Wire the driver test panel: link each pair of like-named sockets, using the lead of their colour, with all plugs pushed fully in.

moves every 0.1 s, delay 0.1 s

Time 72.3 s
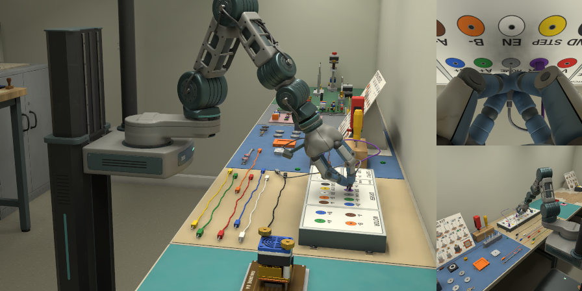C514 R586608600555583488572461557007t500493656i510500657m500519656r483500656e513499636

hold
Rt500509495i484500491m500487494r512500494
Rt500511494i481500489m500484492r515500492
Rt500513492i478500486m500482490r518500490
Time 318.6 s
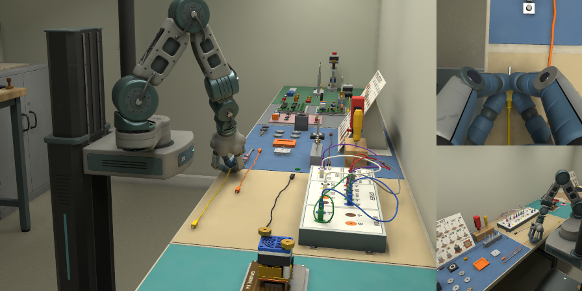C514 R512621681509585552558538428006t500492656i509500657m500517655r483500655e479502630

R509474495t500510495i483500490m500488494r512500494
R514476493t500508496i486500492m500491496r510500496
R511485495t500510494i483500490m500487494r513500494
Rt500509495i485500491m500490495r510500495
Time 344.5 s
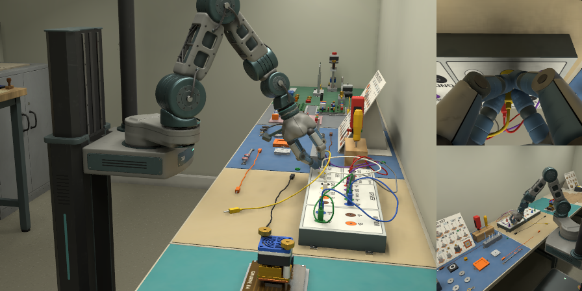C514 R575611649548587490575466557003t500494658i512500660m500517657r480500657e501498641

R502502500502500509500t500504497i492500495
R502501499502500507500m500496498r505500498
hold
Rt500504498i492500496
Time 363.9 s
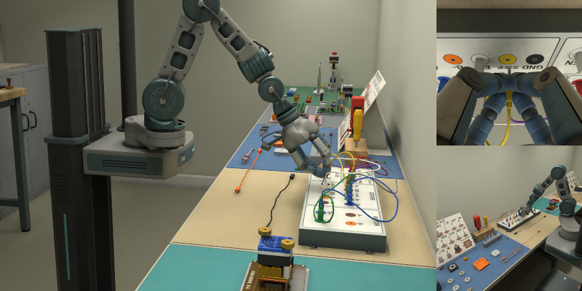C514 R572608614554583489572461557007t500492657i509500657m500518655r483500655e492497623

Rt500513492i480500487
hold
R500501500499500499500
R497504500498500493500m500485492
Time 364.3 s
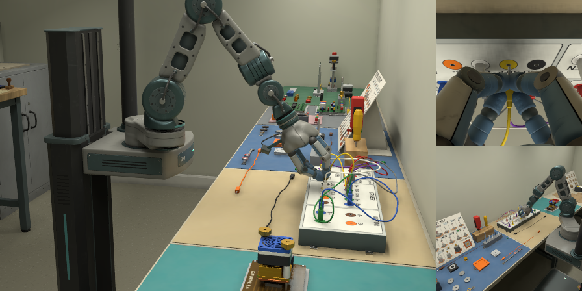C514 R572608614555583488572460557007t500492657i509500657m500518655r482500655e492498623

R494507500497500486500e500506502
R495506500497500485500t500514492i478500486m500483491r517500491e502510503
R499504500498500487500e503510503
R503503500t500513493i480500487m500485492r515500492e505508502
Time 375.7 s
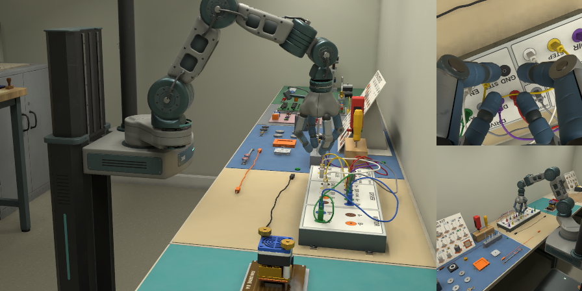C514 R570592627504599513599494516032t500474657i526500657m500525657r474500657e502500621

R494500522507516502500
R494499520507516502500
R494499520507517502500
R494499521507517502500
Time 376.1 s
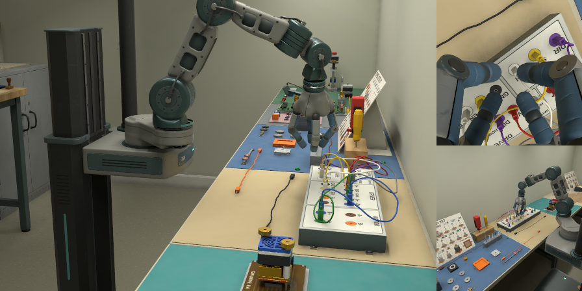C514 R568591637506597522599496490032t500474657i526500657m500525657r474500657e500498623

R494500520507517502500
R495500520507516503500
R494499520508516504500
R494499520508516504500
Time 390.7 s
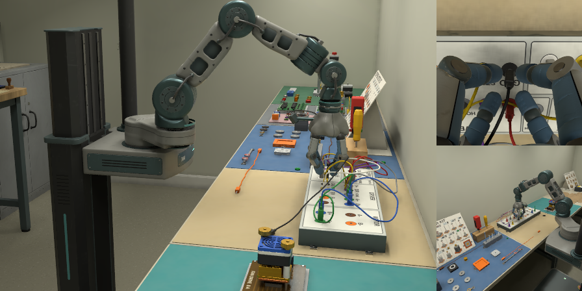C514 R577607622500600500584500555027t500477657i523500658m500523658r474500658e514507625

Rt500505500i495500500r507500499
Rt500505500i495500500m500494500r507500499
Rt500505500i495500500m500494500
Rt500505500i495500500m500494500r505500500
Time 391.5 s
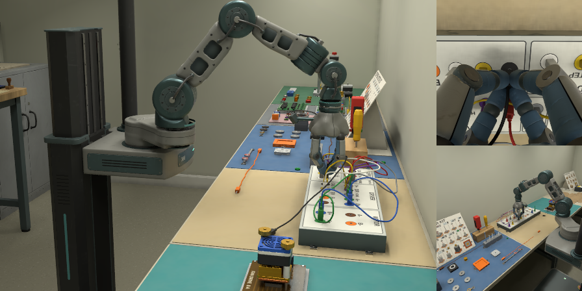C514 R577606622500600500584500555005t500488658i512500659m500512659r487500658e514506625

Rt500507497i490500495m500489495r509500496
Rt500518490i474500484m500473483r525500485
Rt500527482i460500470m500459469r538500472
Rt500529480i460500467m500457465r540500468
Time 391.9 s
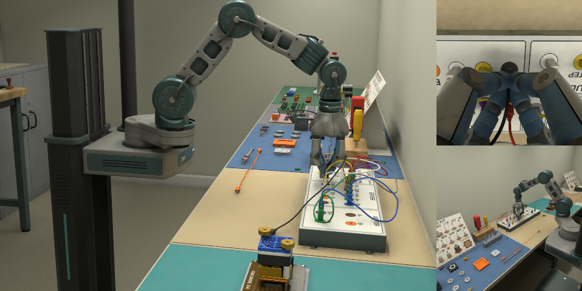C514 R577606622500600500584500555000t500490658i509500658m500510659r489500658e514506625

hold
hold
hold
hold
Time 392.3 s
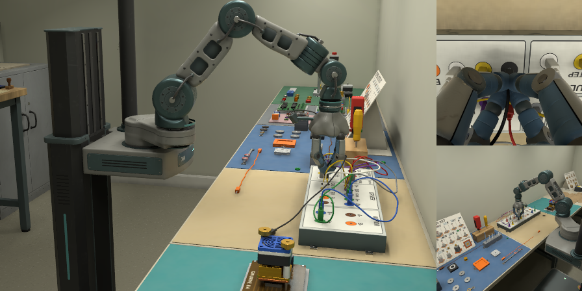C514 R577606622500600500584499555000t500491658i508500657m500509659r489500658e514506625

R499503500
hold
hold
hold
R499504500
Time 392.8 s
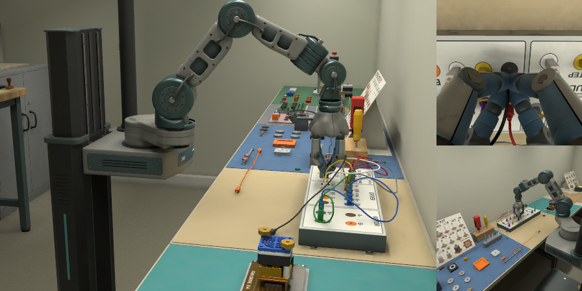C514 R577606622500600500584499555000t500491658i508500657m500509659r489500658e514506625

R499507500
R499509500
R499511500
R499514500
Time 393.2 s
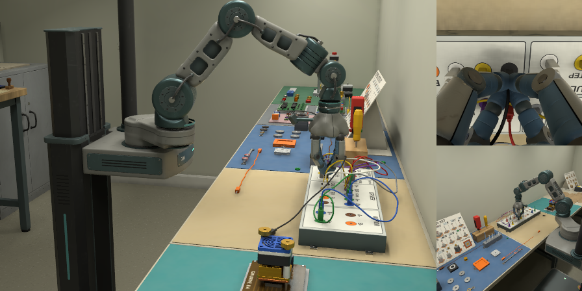C514 R577608622501600500584499555000t500491658i508500657m500509659r489500658e514507625

R500514499
R500516499
hold
hold
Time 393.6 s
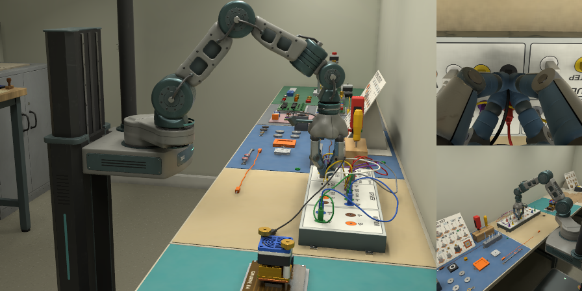C514 R577608622501600500583499555000t500491658i508500657m500509659r489500658e514507625

R500512498t500527481i462500468m500459466r539500469
R500508498t500518487i473500479m500471477r528500479
R500504498t500499496i497500494m500496493r505500494
R500501498t500486499i515500499m500514498r488500499
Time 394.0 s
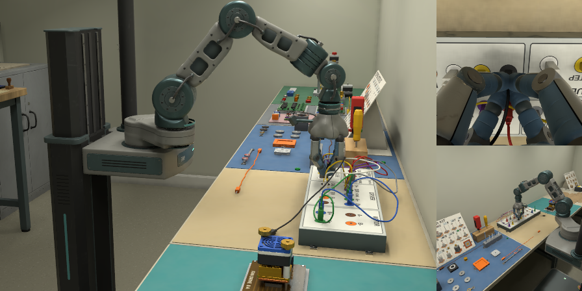C514 R577608622500600500583500555000t500490657i508500657m500509658r489500657e514507625

R500498499t500483501i518500501m500517500r485500501
R500493499t500484502i520500502m500519501r483500502
R500486500t500493501i510500501m500510501r486500501
R500479500t500499500i503500500m500503500r491500500
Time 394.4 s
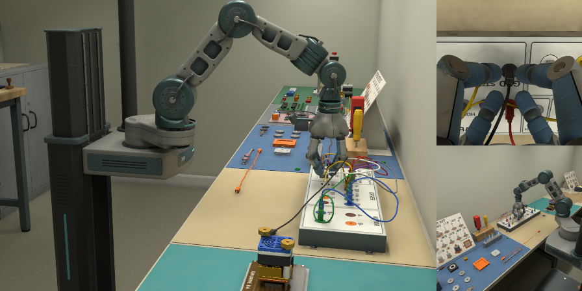C514 R577605622500600500584500555035t500473657i527500657m500527657r473500658e513506625

R498470497499499500500i498500500m500499500
R495466493498496501500i498500500m500498500r501500500
R489475485496491501500t500501500r505500500
R482489476493486502500
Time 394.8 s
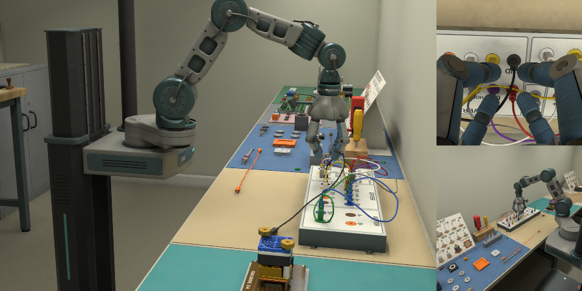C514 R574593619500600497580502560033t500474657i526500657m500526657r470500657e507502625

R478497470492484503500r504500500
R478499469492483503500
R478500469492483503500
R477500469492483503500
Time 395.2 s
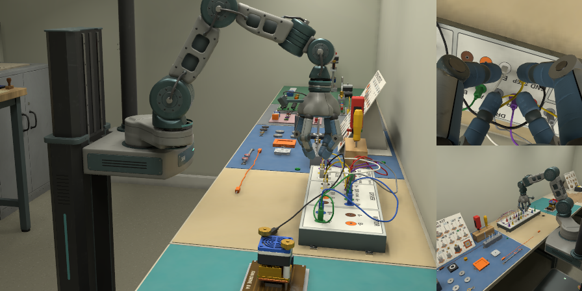C514 R565592605498599486562512577032t500475657i525500657m500525657r474500657e501499623

R477500468492483504500
R478500468492483505500
R478500469492484506500
R478499469492484506500
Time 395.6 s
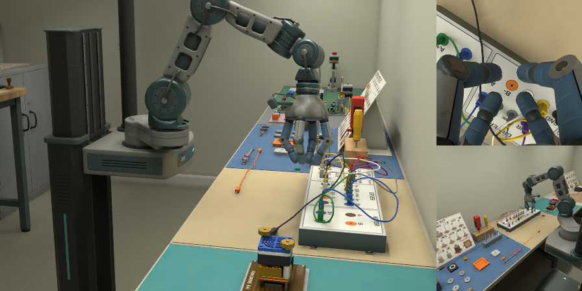C514 R555592591497597474540525588032t500475657i525500657m500525657r474500657e495498621

R478499469492484506500
R478500469493484506500
R478500470493484507500
R478501470492484508500e489501493
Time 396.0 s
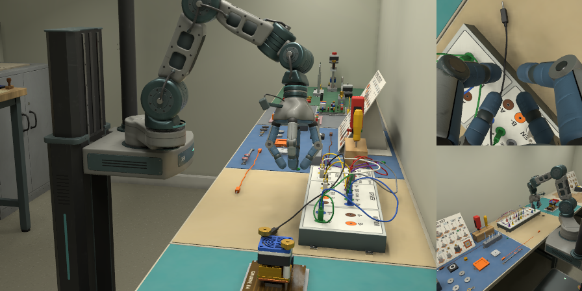C514 R546591577496593464515537592032t500475657i525500657m500525657r474500657e490497619

R479504470492484508500
R479509469493485508500
R479517470493485508500
R480524471493486509500
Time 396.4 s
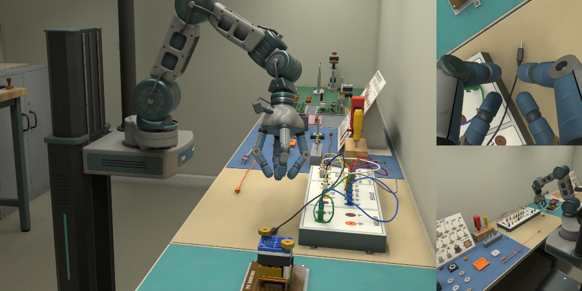C514 R536595564494588453489547588032t500475657i525500657m500525657r474500657e487498616

R483529476494487508500
R487532482495489507500
R493529490496493505500
R497522496498497502500
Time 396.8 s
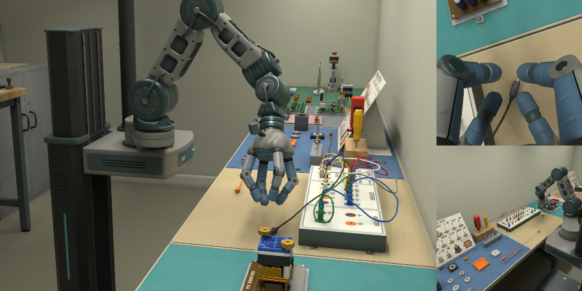C514 R531608555493583445470551581032t500475657i525500657m500525657r474500657e493502612

R499512500
R499504500
hold
hold
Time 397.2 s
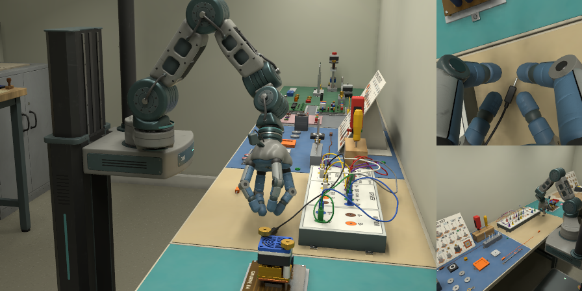C514 R530611555493583445469551580032t500475657i525500657m500525657r474500657e495503612

hold
R501504500503506499500
R502509500507512497500
R502511500509515496500
R502510500509515496500
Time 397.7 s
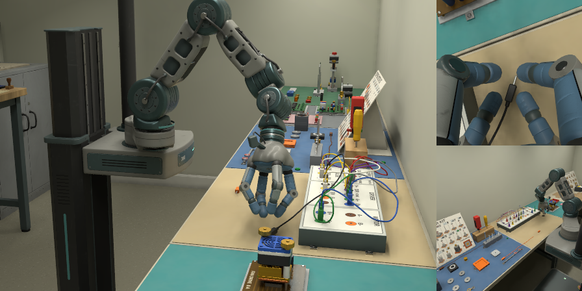C514 R531613555490587451480546587032t500475657i525500657m500525657r474500657e497505609

R502510500509515497500
R502511500509514497500
R503514501506508498500
R504516501502503499500
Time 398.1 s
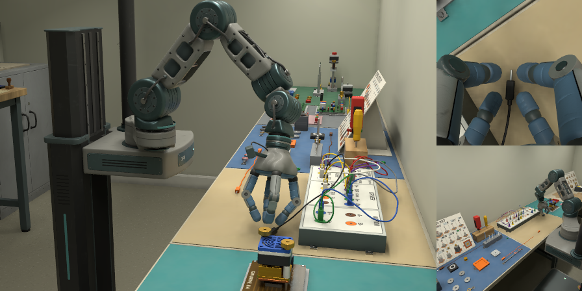C514 R531618555485593465502535594032t500475657i525500657m500525657r474500657e500508604

R503513501
R502508500
hold
R501501500
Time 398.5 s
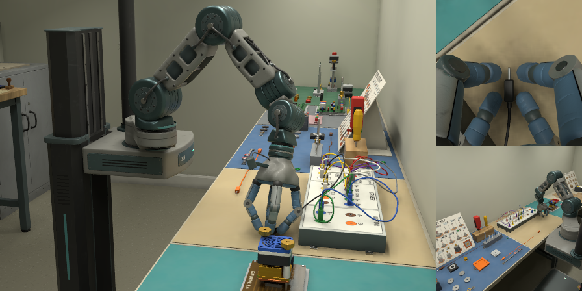C514 R533623556485593466503535594031t500475657i525500657m500524657r474500657e502510603

Rt500504500i496500500m500497501r505500500
R500501500
Rt500504500i496500500m500497501
Rt500504500i496500500m500496500r505500500
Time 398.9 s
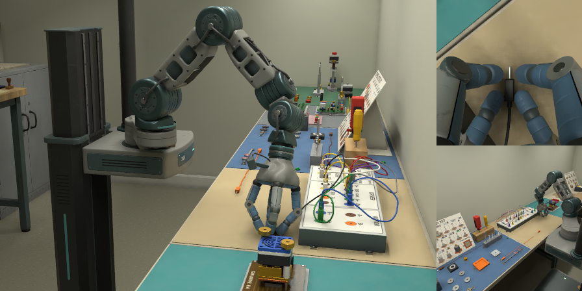C514 R533623556485593466503535594024t500478657i522500657m500521657r478500657e502510603

R500501500t500504500i496500500m500496500r505500500
Rt500504500i496500500m500501500r499500500
Rt500504500i495500500r499500499
Rt500504500i495500500r499500499
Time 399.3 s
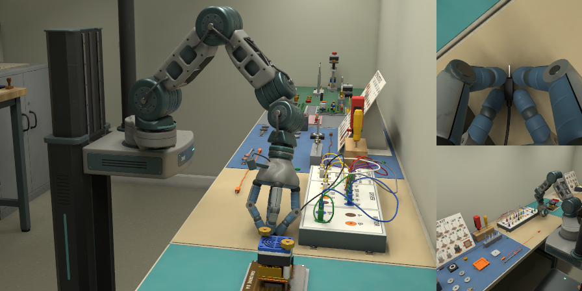C514 R533623556485593466503535594018t500483657i518500657m500520657r478500658e502510603

Rt500504500i495500500
Rt500504500i495500500
Rt500504500i495500500
Rt500505500i495500500
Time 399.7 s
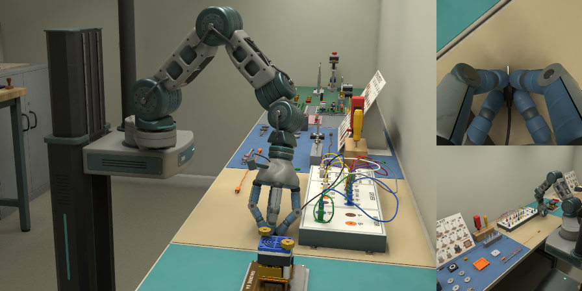C514 R533623556485593466503535594013t500488657i512500658m500520657r478500657e502510603

Rt500505500i495500500
Rt500505500i500500499
Rt500504498i493500497m500496499r505500498
Rt500506496i490500494m500493497r508500496
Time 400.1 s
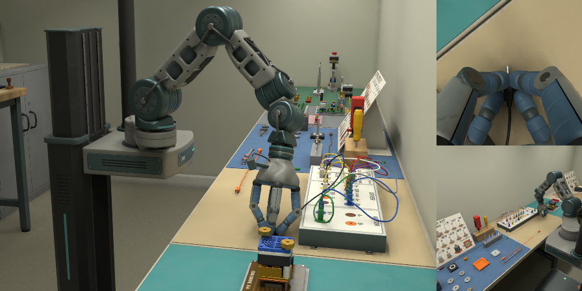C514 R533623556485593466503535594012t500490659i512500658m500520657r478500657e502510603

Rt500507496i488500495m500491497r510500497
Rt500507496i488500494m500491496r510500496
Rt500508496i487500494m500491496r511500496
Ri486500493m500490496r512500495
Rt500509495i485500492m500489495r513500494
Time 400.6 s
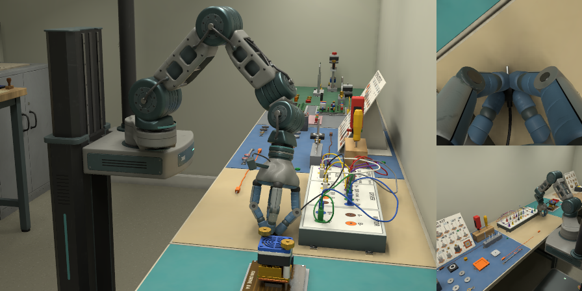C514 R533623556485593466503535594008t500490658i511500658m500518656r480500657e502510603

Rt500510494i484500491m500488494r514500493
Rt500511494i483500490m500487493r515500493
Ri481500489m500486492r516500492
Rt500512493i480500488m500485492r517500491
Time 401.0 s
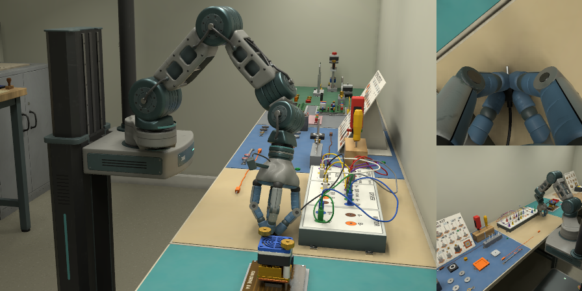C514 R533623556485593466503535594008t500491657i510500658m500517656r481500657e502510603

Rt500513493i479500488m500484492r518500491
Rt500514492i478500487m500483491r519500490
Ri477500486m500482490r520500489
Rt500515491i476500485m500481490r521500489
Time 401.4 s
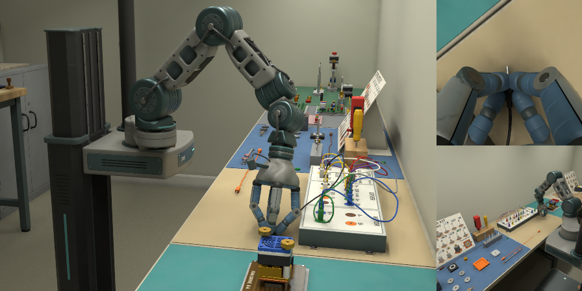C514 R533623556485593466503535594007t500491657i510500658m500517656r481500657e502510603

Rt500516491i475500484m500480489r522500488
Rt500517490i474500483m500479488r523500487
Ri473500482m500478487r524500486
R500500500t500518488i472500481m500477486r525500485
R500497499502499500500t500519488i471500480m500476485r526500484
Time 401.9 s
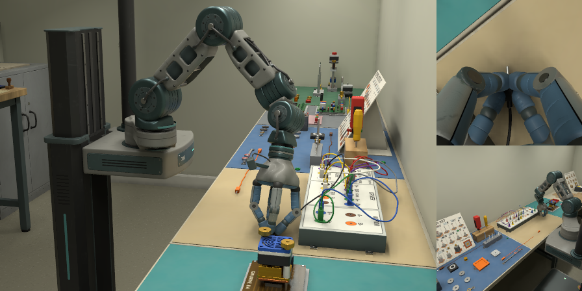C514 R533623556485593466503535594007t500491657i509500658m500517656r482500656e502510603

R500492499505499500500t500517490i474500483m500478488r523500487
R500485497508499500500t500514492i479500486m500482490r518500490
R500479497510498500500
R500477498511498500500
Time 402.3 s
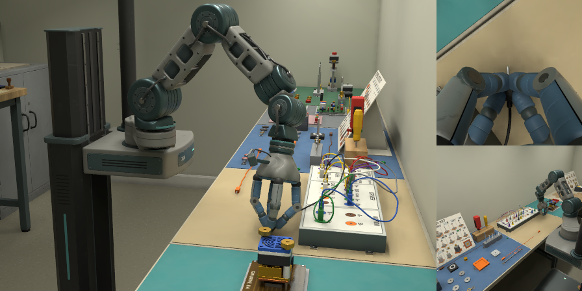C514 R533617555486596476500525597007t500491657i509500658m500517656r482500656e498508601

R500479498510498501500t500515491i477500485m500480488r520500489
R500487498507499501500t500517490i474500483m500477487r522500488
Rt500515491i476500485m500479488r520500489
Rt500514492i478500487m500481490r518500491
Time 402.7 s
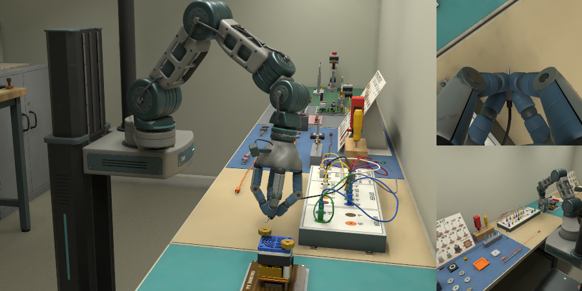C514 R533612555485598485499514599007t500491657i509500657m500517656r482500656e495507599

Ri478500486
hold
hold
R503492509500500499500
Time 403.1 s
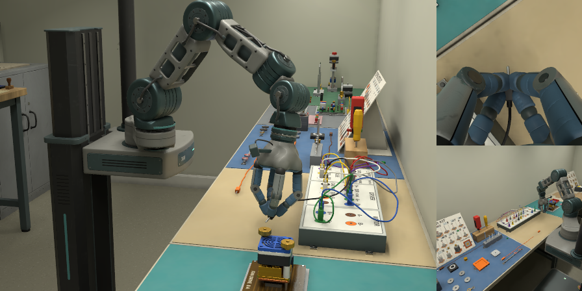C514 R533612555485598485499515599007t500491657i509500658m500517656r482500656e495507599

R507482519500501498500
R510473530500504496500m501481489
R512469536500507494500m501481489r518501490
R513466538500508492500t500515491i477500485m501479488r520501489
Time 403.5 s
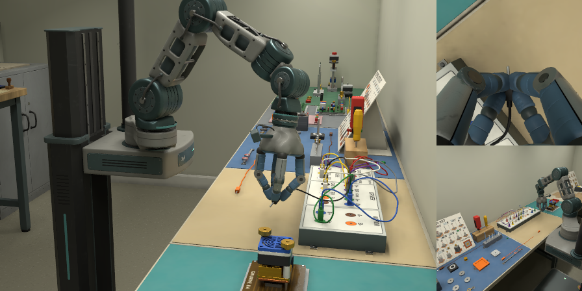C514 R537601566491598486505515599007t500491657i509500658m500517656r482500656e490500607

R513466539501508491500t500516490i474500483m501477486r522501488e474486519
R513466539502508491500t500518488i472500480m501474483r525501485
R513467539502509491500t500519488i470500479m501473482r526501484
R516468540502509490500m501473483r526501484
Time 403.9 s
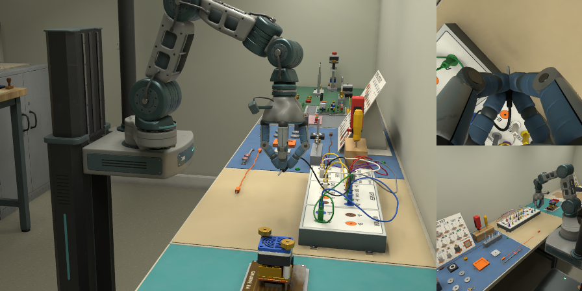C514 R543587583503599487519512597006t500492657i509500658m500517656r482500656e479495615

R517470541502509490500m501474483r526501484
R519474541503509490500m501474483r526501484
R523480543503508490500t500516490i474500482m501477486r523501487
R527485543504508490500t500518489i472500480m501475484r524501485
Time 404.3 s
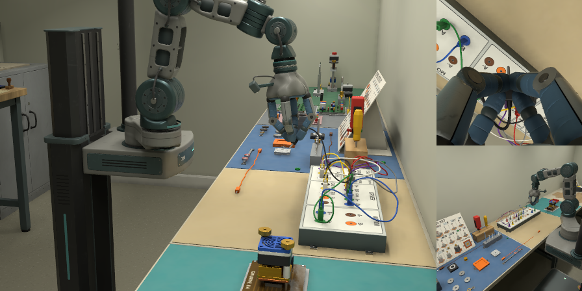C514 R552576601516598488533506594006t500492657i509500658m500517656r482500656e473492621

R529488543504508490500t500516490i474500482m501477486r523501487
R530491543504508490500t500514492i477500485m501480489r519501490
R530493543504508491500t500516491i474500483m501477487r522501488
R530493542505508491500t500518489i472500480m501474484r525501485
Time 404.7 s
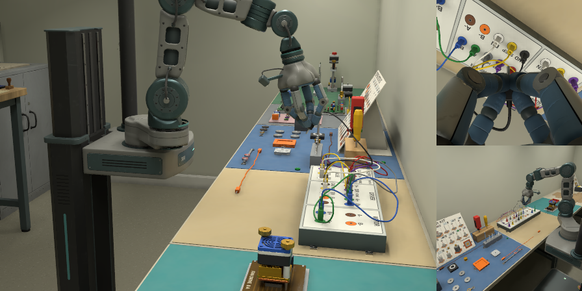C514 R565571620529595491545495589006t500492657i509500658m500517656r482500656e476492625

R531494542506508491500t500519488i470500479m501473482r526501484
R532497542506508492500m501473482r526501484
R533502541505508492500m501473483r526501485
R533511537504508493500m501474483r526501484
